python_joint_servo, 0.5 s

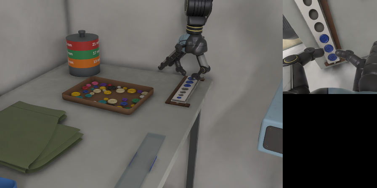R joints 0 29 -31 128 34 28 -44, 521 -229 42, 5 -1 -100, 97 -25 5, 28, tips 0 -27 158, 30 120 161, 0 24 160, -30 121 160. Torso joints 436. Base. Camera 108 836 479, 46 -78 -42, -86 -51 0
arm.servo_j([-0.002, 0.502, -0.548, 2.229, 0.592, 0.493, -0.760])
arm.gripper.move(0.028)
arm.move_thumb(0.000, -0.027, 0.158)
arm.move_index(0.030, 0.120, 0.161)
arm.move_middle(0.000, 0.024, 0.160)
arm.move_ring(-0.030, 0.121, 0.160)
torso.move(0.436)
base.move(0.000, 0.000, 0.000)

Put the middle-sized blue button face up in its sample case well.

arm.servo_j([0.032, 0.377, -0.458, 2.340, 0.902, 0.365, -0.726])
arm.gripper.move(0.029)
arm.move_index(0.030, 0.125, 0.157)
arm.move_middle(0.000, 0.025, 0.160)
arm.move_ring(-0.030, 0.125, 0.157)
